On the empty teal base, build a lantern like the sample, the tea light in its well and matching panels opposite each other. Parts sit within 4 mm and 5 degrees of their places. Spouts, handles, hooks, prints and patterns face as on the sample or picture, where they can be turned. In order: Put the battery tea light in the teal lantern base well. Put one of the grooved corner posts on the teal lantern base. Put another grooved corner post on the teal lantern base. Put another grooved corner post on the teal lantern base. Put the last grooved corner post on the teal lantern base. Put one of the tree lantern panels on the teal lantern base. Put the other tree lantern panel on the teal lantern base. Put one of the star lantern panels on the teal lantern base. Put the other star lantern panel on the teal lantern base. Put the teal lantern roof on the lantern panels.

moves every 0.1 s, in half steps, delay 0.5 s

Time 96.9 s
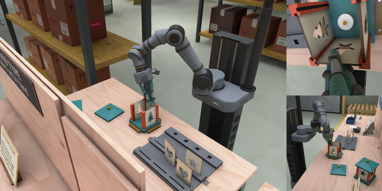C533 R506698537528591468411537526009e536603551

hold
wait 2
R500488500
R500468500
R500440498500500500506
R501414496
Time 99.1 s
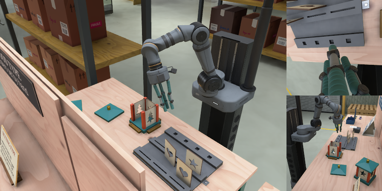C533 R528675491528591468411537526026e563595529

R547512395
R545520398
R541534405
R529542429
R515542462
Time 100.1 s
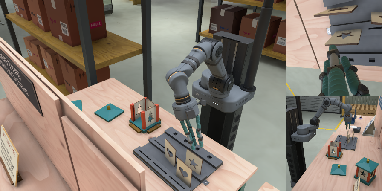C533 R553686439529591469411537526026e570604504

hold
R498526500
R498550500
R500554500
R500544500e500518490
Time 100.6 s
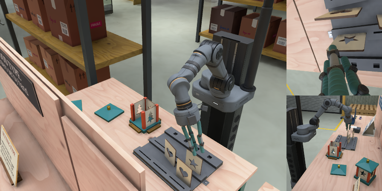C533 R553689439528590468411537526026e570605504

R500526502
hold
hold
R500500500500500502474
R500500500
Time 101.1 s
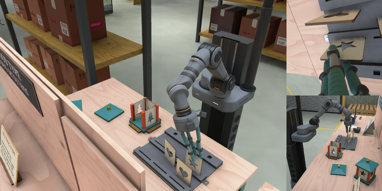C533 R553698439528590468411537526026e568607502

hold
hold
hold
hold
hold
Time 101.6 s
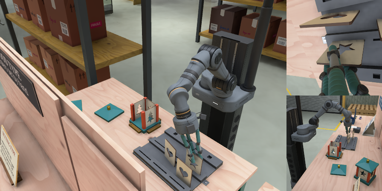C533 R553701439527591468411536526018e569609501

hold
R500482500
R498462502
R487448517
R473444538
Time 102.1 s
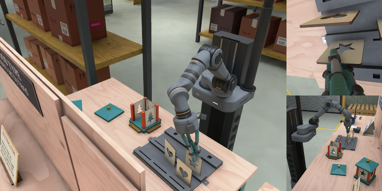C533 R553701439527591468411536526009e569609501

R451446562
R436454582502500498500
R430460591
R428464593
R428464593
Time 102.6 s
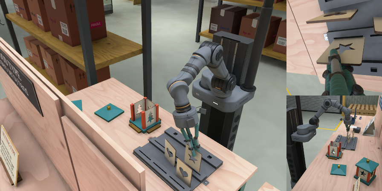C533 R550691442527591468410536526009e569604505

R428464593
R428464593
R428464593
R428464593
R428464593e447506543
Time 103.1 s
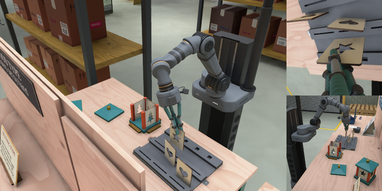C533 R531679466527591468411536527009e561599518

R428464593e443508544
R430466591e438508549
R430466591e435508553
R428468593498500498500e431514556
R432482589
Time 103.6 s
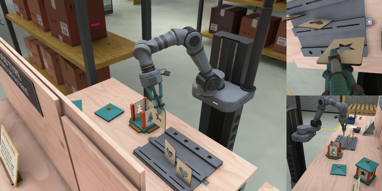C533 R512669490527591468411536527009e548598531

R441500576
R460520548
R481532520
R497524505
hold
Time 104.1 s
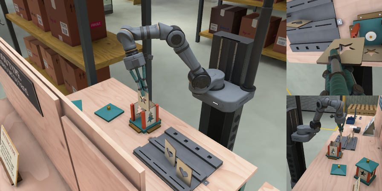C533 R493661515528591468411537527009e531601544

hold
hold
hold
R500502498
R499506496
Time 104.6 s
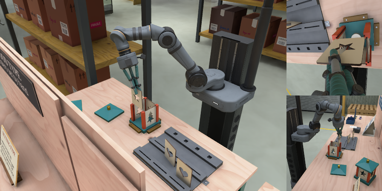C533 R488666522528590468411537526009e525604548

R500510498
R500510500
R502510500
R502512500
R500512500
R500510500
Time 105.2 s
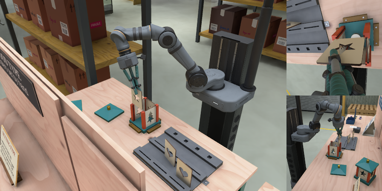C533 R487667521528590468411537526009e525604548

hold
hold
R500500500
hold
R500506500
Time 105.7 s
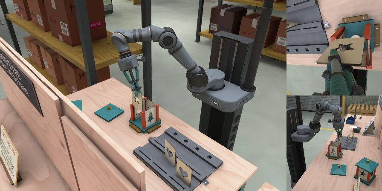C533 R488670521528590468411537526009e526604547

R500522500
R502538500
R502552500
R502560500
R502564500
R502562500502500502500
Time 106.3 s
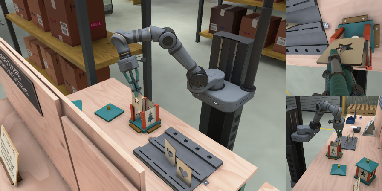C533 R488671521528590468411537526009e526605547

R502560502
R502554502
R502540502
R502524500
R502512500
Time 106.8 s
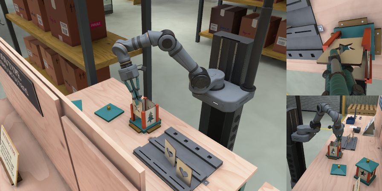C533 R488686521528590468411537527009e525608545

hold
hold
hold
hold
R500498502
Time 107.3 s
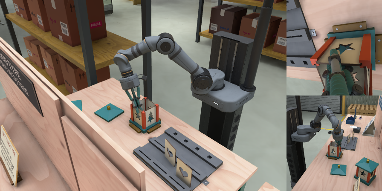C533 R488698521527591468411536527009e523611545

hold
hold
R500500502500500500511
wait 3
R500498500
R500484500
R500462500500500500522
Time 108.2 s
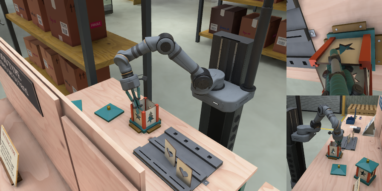C533 R488697521527591468411536527009e524610545

R496434501501500506500e524480497
R491412504505500513500
R478418514509502527500
R460440526514502540500
R446472535518504550500
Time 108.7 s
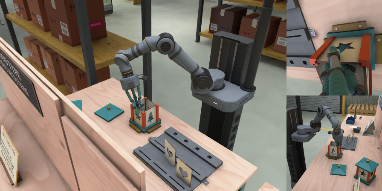C533 R488695522527591468411536527020e524609545

R438502538520504551500
R429526546521502547500
R419544556522500541500
R412554562522500528500
R412558564521500514500
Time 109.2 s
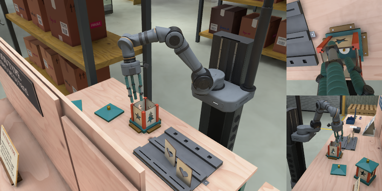C533 R482676526504597475405511530042e540600543

R416558561517498493500
R422556558511498471500
R429554552505498462500
R440554546502498467500
R452550538499498474500
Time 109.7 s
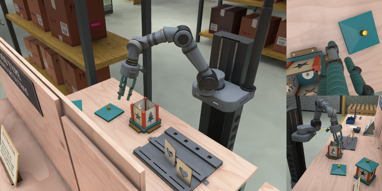C533 R462685539470595493408473529042e539603542

R468546524497498486500
R482544514499500496500
R494528503500500500500
hold
hold
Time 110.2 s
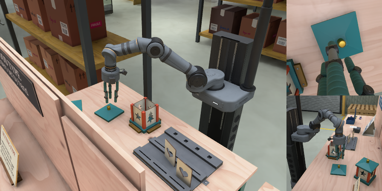C533 R443700553496600501404496526042e502625554

hold
R500518498498500500492
R500534498
R498540502
R498532500
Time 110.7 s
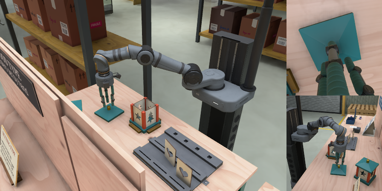C533 R440707556500600501403500525042e498631557

R500518500e501516494
Re501508496
hold
hold
hold
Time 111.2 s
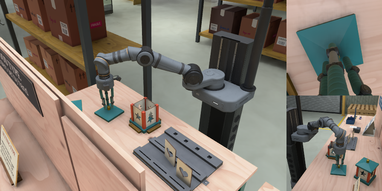C533 R439714556500600500403501526034e497633556

hold
R500502500500500500473
hold
R500500500
hold
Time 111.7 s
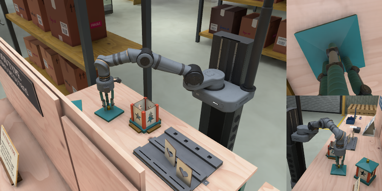C533 R439715556500600500403500526034e498634556

hold
hold
hold
hold
hold
hold
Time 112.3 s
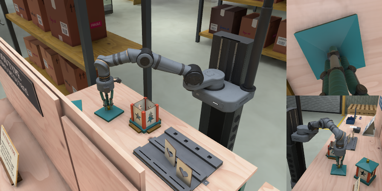C533 R439715556500600500403500526020e498634556

R500478500
R500454500
R504424499
R508400498500502500500
R515388493500504500500
R524390487500506500500
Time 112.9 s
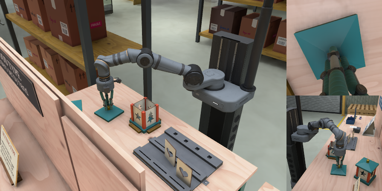C533 R439714556500600500403500526020e498634556

R544400477500508498500
R565414469500508498500
R588444459502506498500
R603472452502506498500e604428447
R608490449502508498500
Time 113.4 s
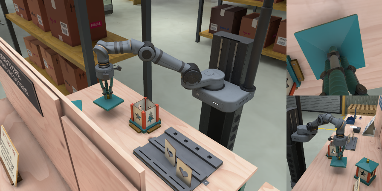C533 R442691555499600500404500527020e500626558

R610494448502508498500
R611496450502506498500
R609498451500506498500
R601504454
R586510461502502498500
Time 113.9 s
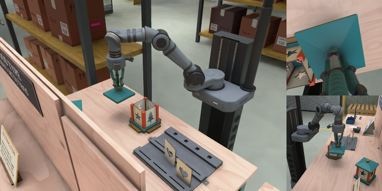C533 R465675544499600500406499534020e524604548

R558520473
R530524486
R509518496
hold
hold
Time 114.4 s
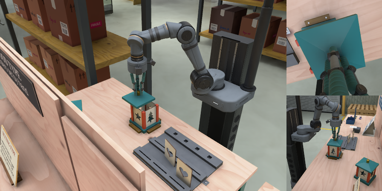C533 R490675532499600500408499538020e546596541

hold
hold
R500504498
R500508498500502500500
R500510498
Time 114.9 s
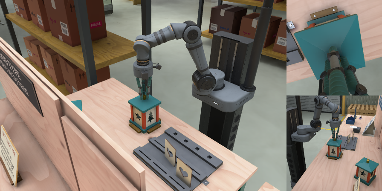C533 R495679530500600500408500538020e552594538

R500510500
R502510500
R500510500
R500510500
R500508502
hold
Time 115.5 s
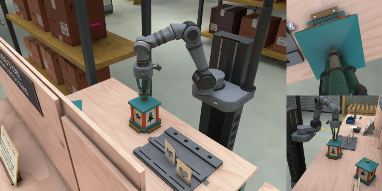C533 R495681529500600500408500539020e552594538

hold
hold
R500502500500500500516
hold
hold
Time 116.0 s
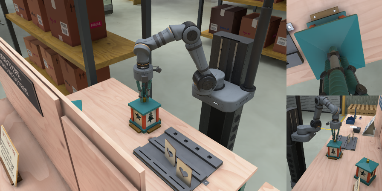C533 R495684530500600500408500539020e551595538

hold
hold
hold
R500486500
R500464500
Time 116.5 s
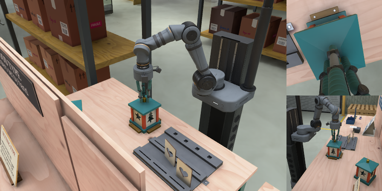C533 R495684530500600500408500539034e551595538

R498442500496500509530
R496424499488500525500
R498424498486500533500
R498434498488498531500
R497458496492500520500
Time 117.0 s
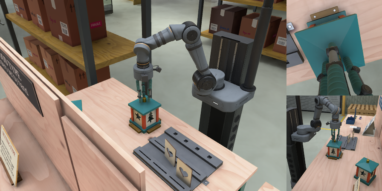C533 R495680530500600500408500539036e552594538

R496482499
hold
hold
hold
hold
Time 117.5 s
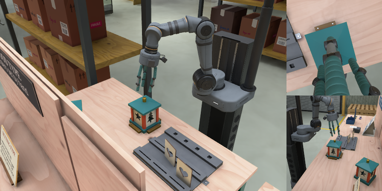C533 R495663529478597490410483540065e568590541

hold
hold
hold
hold
hold
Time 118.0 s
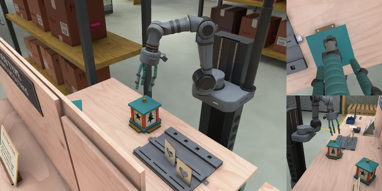C533 R494662529476597490410482540066e570590542

hold
hold
hold
hold
hold
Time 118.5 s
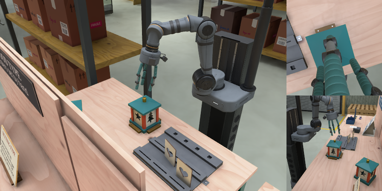C533 R494662529477597490410483540066e570590542

done
